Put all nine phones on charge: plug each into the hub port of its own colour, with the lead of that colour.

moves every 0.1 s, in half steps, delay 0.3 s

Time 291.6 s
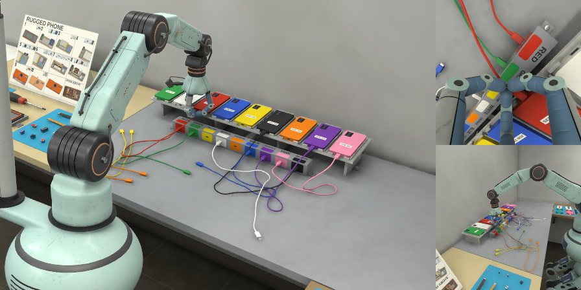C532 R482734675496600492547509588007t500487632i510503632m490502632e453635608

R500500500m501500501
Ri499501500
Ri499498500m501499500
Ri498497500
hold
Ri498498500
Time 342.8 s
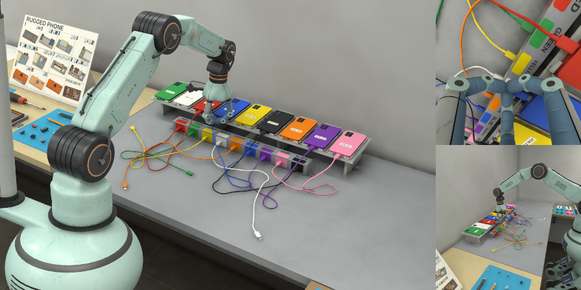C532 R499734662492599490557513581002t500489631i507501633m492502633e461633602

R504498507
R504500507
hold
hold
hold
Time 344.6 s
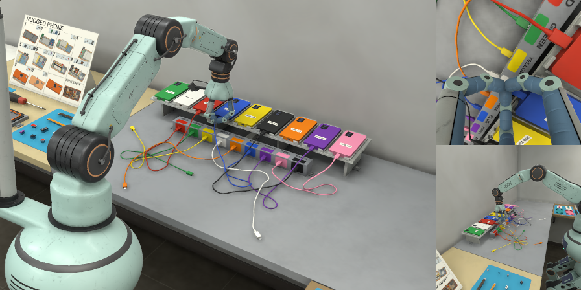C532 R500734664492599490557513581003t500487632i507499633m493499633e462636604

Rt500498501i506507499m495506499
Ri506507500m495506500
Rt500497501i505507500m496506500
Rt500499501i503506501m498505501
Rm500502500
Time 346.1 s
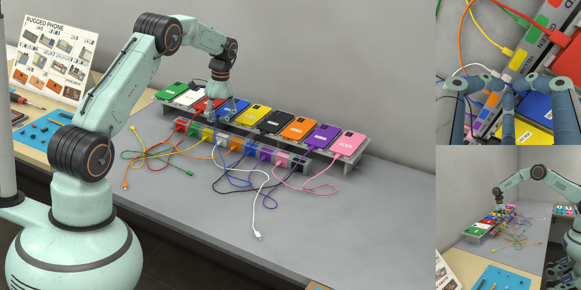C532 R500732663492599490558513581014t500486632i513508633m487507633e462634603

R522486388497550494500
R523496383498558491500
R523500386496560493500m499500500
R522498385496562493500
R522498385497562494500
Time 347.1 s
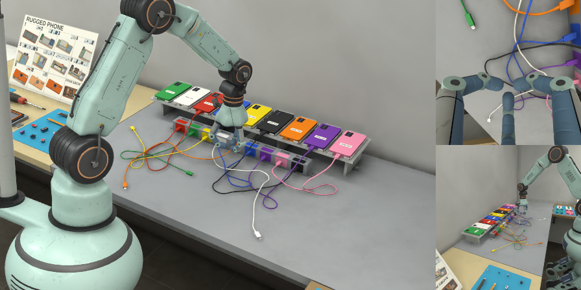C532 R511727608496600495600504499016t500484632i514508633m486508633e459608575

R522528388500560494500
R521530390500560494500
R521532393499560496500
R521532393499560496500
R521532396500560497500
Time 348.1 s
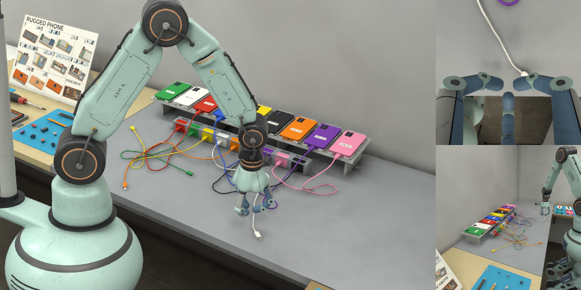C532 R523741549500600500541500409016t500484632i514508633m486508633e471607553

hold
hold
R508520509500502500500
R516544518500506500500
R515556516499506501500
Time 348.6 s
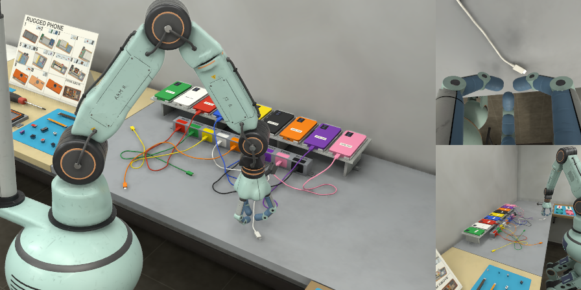C532 R523742545500600500534500406016t500484632i514508633m486508633e473608550

R511554512500506500500
R503540506
R500524500
hold
hold
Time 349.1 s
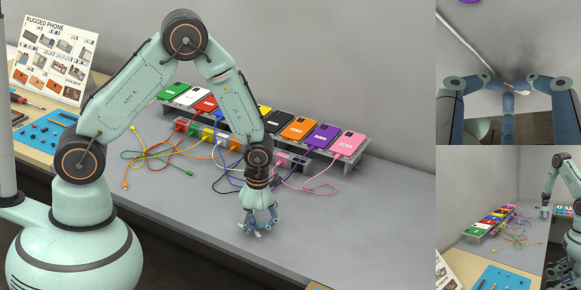C532 R527754549500600500530500405016t500484632i514508633m486508633e481616552

Rt500498502i496497500m505497500
hold
Ri496497500
Ri495497500m505497500
Ri495497500m505497500
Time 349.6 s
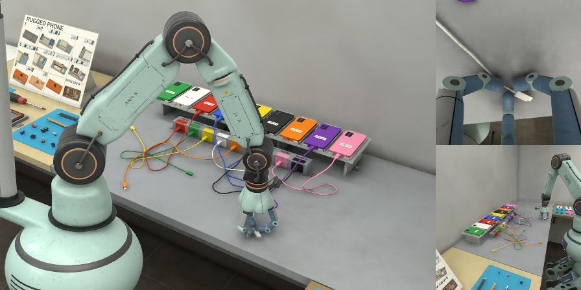C532 R526755549500600500530500404013t500484631i512507633m488507633e483617553

Ri495497500m500500499
Rt500500501i498500499m502499499
Rt500503500i495498496m505497496
Rm507497496
Rt500503499i495498496
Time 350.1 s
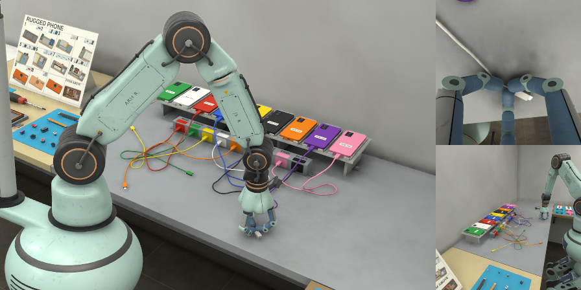C532 R526755549500600500530500404007t500483631i507503634m491504633e483617553

Rm506497496
hold
R501500499
R501494499
R500488500t500502500m506497496
R500480500
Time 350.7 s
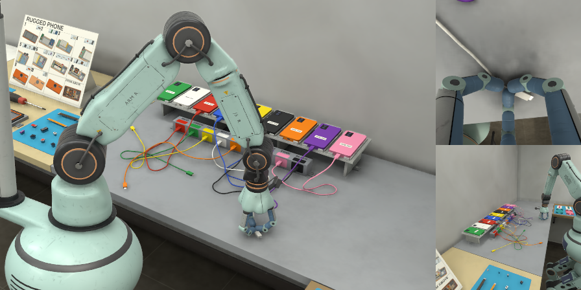C532 R526755549500600500530500404006t500484631i507503633m492504633e483617553

R500474500i494499497
R500472500t500501500m506498497
R500478500
R500488500
hold
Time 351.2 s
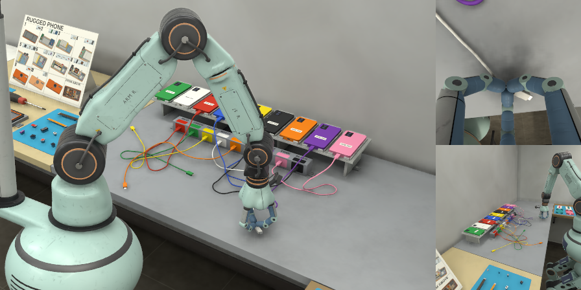C532 R527751549500600500530500405003t500487631i507502632m493503632e480615552

hold
R491492517500496500500t500501500i493499496m507498496
R479480536499488501500
R463462564499476501500
R451452586501464501500
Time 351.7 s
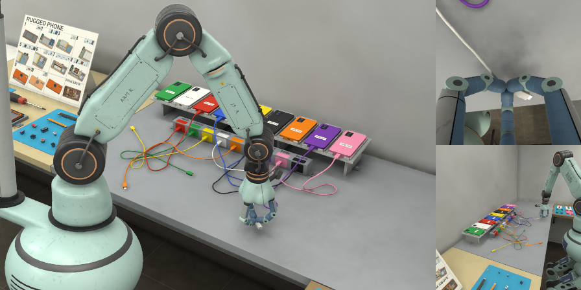C532 R527748549500600500530500405003t500487631i507501633m493502633e478613552

R444450595501456501500
R441454598501452501500
R438460598501450504500
R435466598501448504500
R432472601503446503500
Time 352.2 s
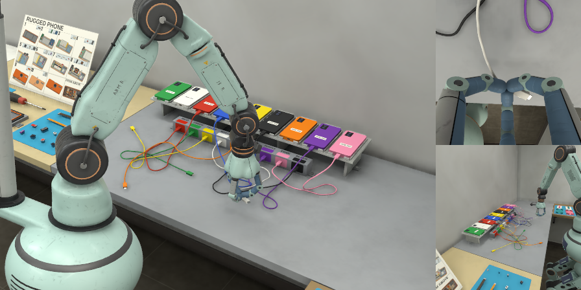C532 R516738567500600499554499416002t500488631i507501633m493502633e465605559

R429476600503448503500
R431480599503448503500
R428484602503448503500
R431488602503450503500
R431488605503448503500
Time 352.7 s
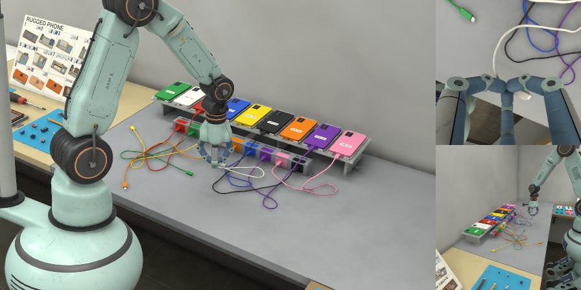C532 R498729595499600499587501451002t500488631i507501633m493502633e450600565

R431492605503446503500m507498496
R432494606504448504500
R433496608504448504500
R438498606503448503500
R439504611503448503500
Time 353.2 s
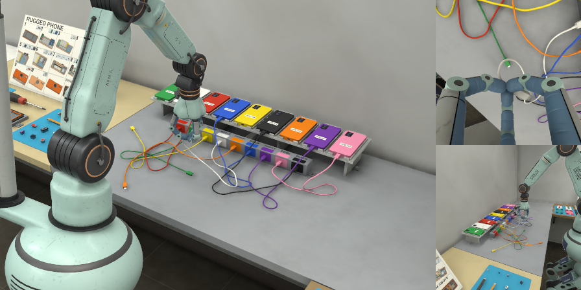C532 R478725623498600499600502499002t500488631i508501633m493502633e443601573

R444508614504448504500
R460516616504448504500
R475526618504448504500
R498534610506450503500
R517538601504452502500
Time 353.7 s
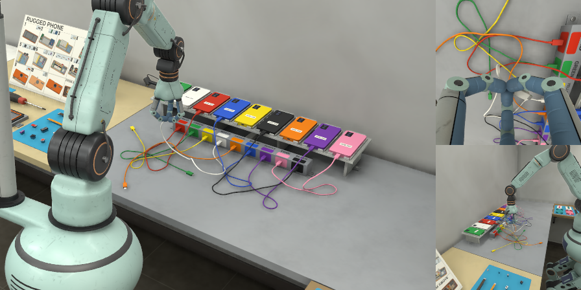C532 R460725653496600499588504547002t500488631i508501633m493502633e440609589

R523532572504466502500
R520522539504480502500
R512510516503490500500
hold
hold
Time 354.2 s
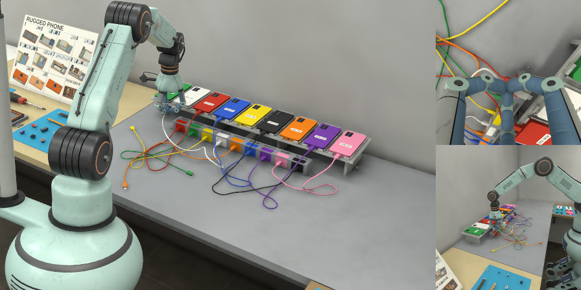C532 R460733681494600498560505580002t500488631i508501633m493502633e443629608

hold
hold
hold
R505496509497498497500
R509494516495496494500
R508498514496496496500
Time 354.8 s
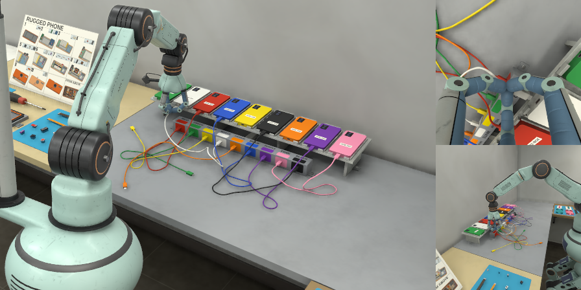C532 R461734683494600499556504583002t500488631i508501633m493502633e443631609

R505504506
R506504503
R506502503
R504500504
R503500506i492499496
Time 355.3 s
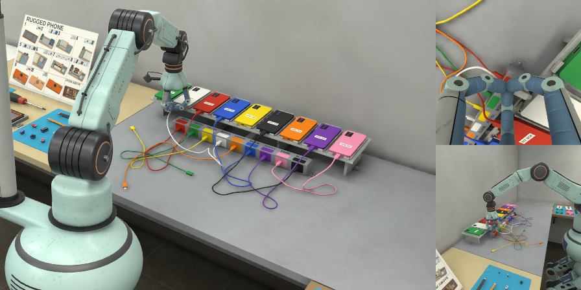C532 R463734685497600496555505584002t500488631i508501633m493502633e443634611

R504500507
R505498509
R504498507t500502499
hold
hold
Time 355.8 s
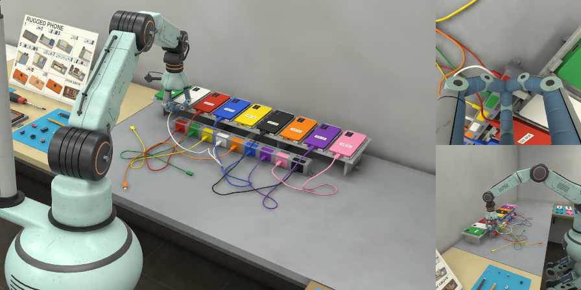C532 R464734686497600496555505584002t500487631i508499633m493500633e444636612

hold
R500498500
R499498496
R499500496
R499504499m508499496
R500504500
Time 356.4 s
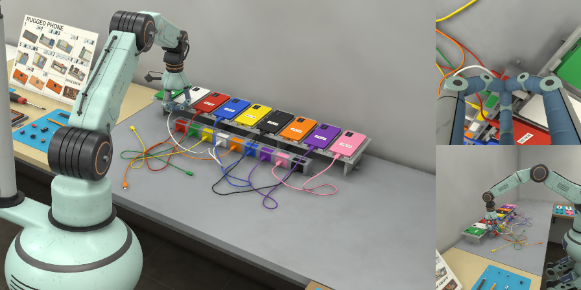C532 R464734686497600496555505584002t500487631i507499633m493500633e444636612

R501502501
R503500503
R504500504
R503500506
R503500506
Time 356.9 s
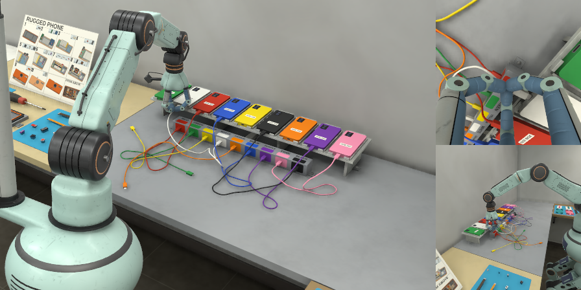C532 R464734686497600497555505584002t500488631i507500633m493501633e444635612

R503500506
R504498507
R504498507
Ri492501496
hold
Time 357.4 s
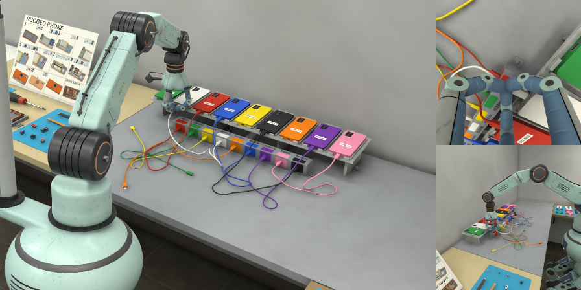C532 R464735686497600496555505584002t500488631i507499633m493500633e444636613

hold
hold
R503500506
R504500507
R505500509
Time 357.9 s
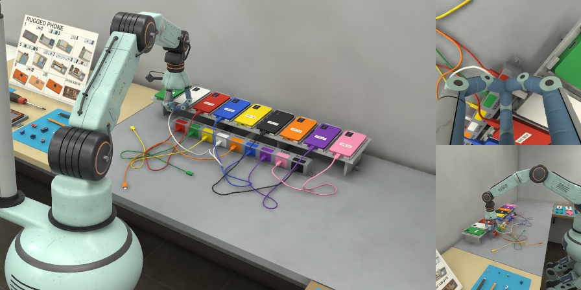C532 R465734687497600496555505584002t500488631i507499633m493499633e444637613

R505500509
R505500509
hold
hold
R501500501
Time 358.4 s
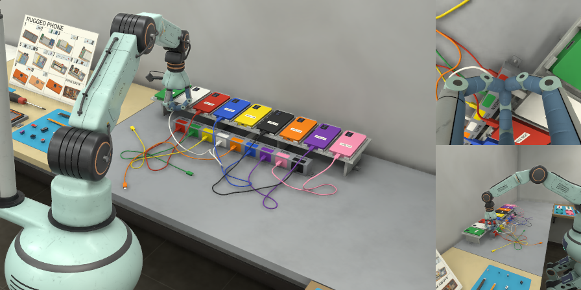C532 R465734688497600496555505584003t500487631i508498633m493498633e444638613

R500500497t500503499i492501496m506500496
R500500497t500502500i495503497m504501497
Rt500500501i501506499m498505499
Rt500498501i506506499m494507499
Ri506507500m494507500
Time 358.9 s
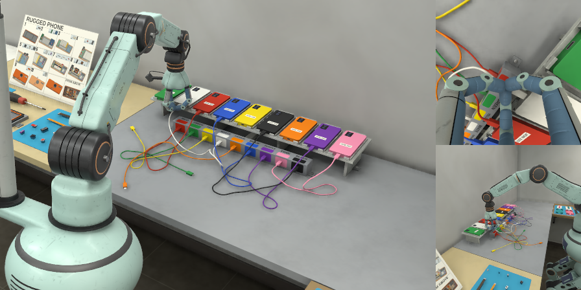C532 R465734687497600497555505584002t500488631i507498633m493499633e444637613

Rt500497502i505507500m495507500
Ri503507501m497506501
Ri501506500m499503500
Ri500504500m501500500
Ri499500500
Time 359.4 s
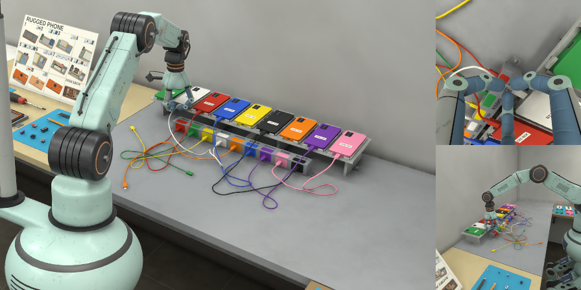C532 R465734687497600497555505584013t500486632i514506632m487507632e444637613

Ri498498500m501498500
hold
R500494500i498498500m500499500
R499486496i498498500
R495480486
R487476471500502500500t500501500m501500500
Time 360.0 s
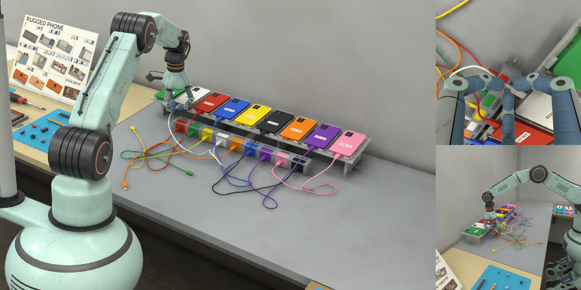C532 R465734687497600496555505584014t500485633i513508633m487507633e444637613

R477474442499506499500
R468474415500508497500t500499500i502501500m499501500
R462484399501510499500
R460494398500510500500
R462500399500510500500t500499499
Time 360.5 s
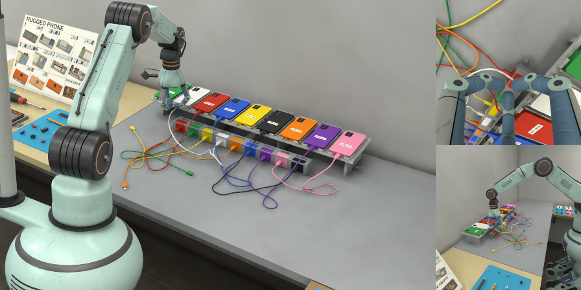C532 R461728678497600497557504582012t500486633i512507633m488507633e442628607

R462500399500512500500
R462502399499512499500
R462506399499510499500
R460512401500510500500
R462518399500512500500
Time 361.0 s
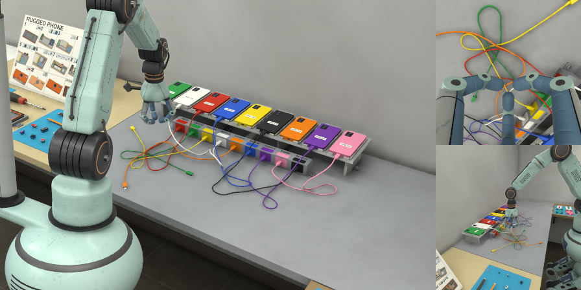C532 R450727650498600499565502576016t500484632i514508633m486508633e436608588

R464526402499512499500
R464534405499510499500
R464534411500510500500
R467530417500510500500
R476522438500508500500
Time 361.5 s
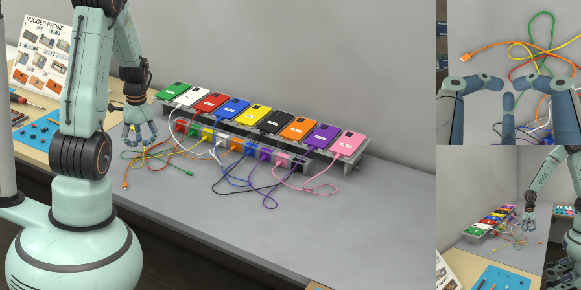C532 R440732623500600500573500569016t500484632i514508633m486508633e432599574

R486514464
R494506484500502500500
R499502496
hold
hold
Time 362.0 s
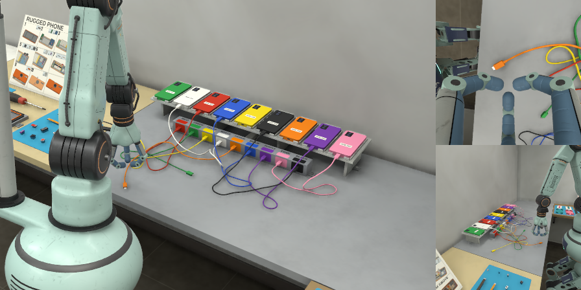C532 R433739606500600501577499564016t500484632i514508633m486508633e430597570

hold
R500508500e500510500
R499518499e500520500
R499520499e500522497
R501510501e500514497
hold
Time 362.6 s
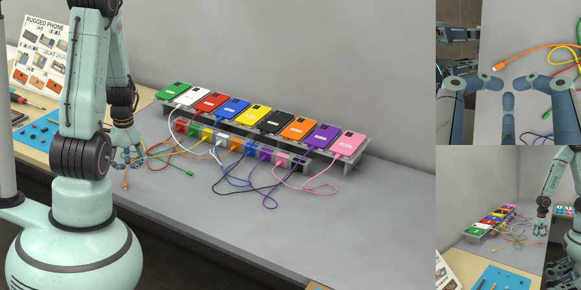C532 R433740606500600501577500563016t500484632i514508633m486508633e430597570

hold
hold
hold
R487522507500498500500
R478544512499494501500
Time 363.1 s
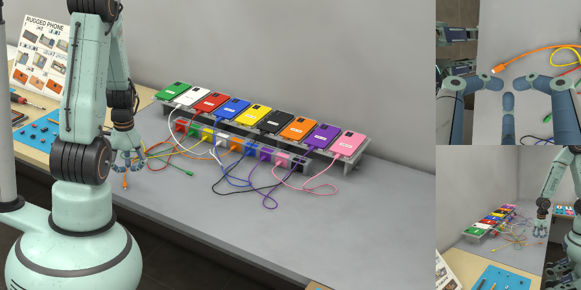C532 R433742606500600501577500563016t500484632i514508633m486508633e430600569

R480554513497492500500
R487554509500494500500
R491540502500496500500
R497520500
R500510500
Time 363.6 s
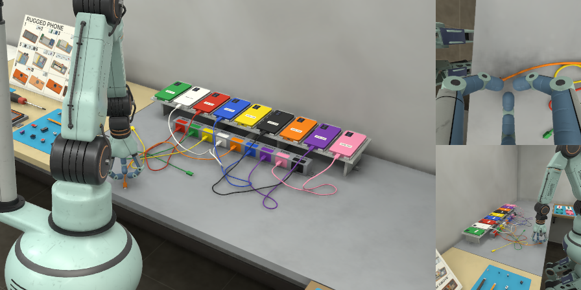C532 R429752608500600499575500567016t500484632i514508633m486508633e430605579

hold
Rt500505500i502501502m504497500
hold
Rt500505500m504497500
Rt500504500i502501502m504498500
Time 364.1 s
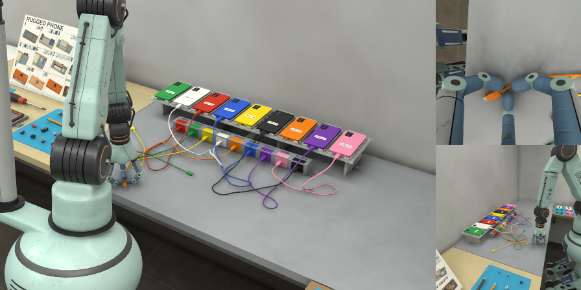C532 R429756609500600500574500567015t500484632i513508630m486508633e430609586

Rt500504500m504498500
Rt500504500m504498500
Rt500500499i501500502m501499500
Rt500503498i497498500m504497497
Rm505497496
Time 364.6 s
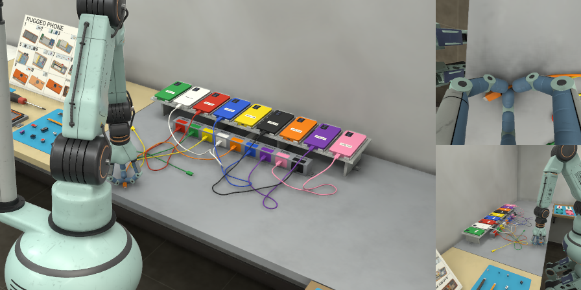C532 R429756609500600500574500567007t500491633i513508630m492505633e430609586

hold
R500502497
R500496497
R500490497
R501484499500500500500i497498499
